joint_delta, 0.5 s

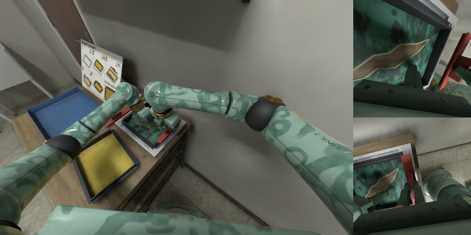R joints 83 -1 -86 85 107 -120 159, 447 64 88, 13 -8 -99, -54 -84 0, 11. L joints 50 29 -42 81 121 -123 45, 476 155 21, -29 -45 -85, -47 -71 53, 0. Torso joints 311. Base. Camera 154 6 522, 63 5 -78, 8 -100 0

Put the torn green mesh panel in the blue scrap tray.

R532462603360561420183489 L554525449578558389446515 B500500500
